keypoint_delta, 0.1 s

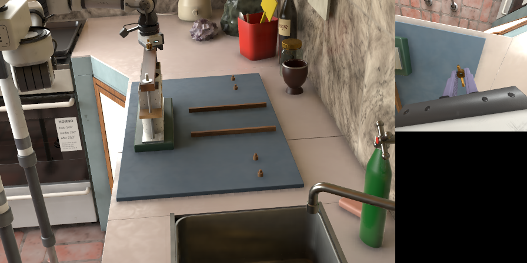R -192 681 1746, 0 100 0, -44 0 90, 17. Base. Camera 767, -3 48 88, 100 6 0

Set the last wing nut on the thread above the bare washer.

R533479479493500505509500495 B500500500
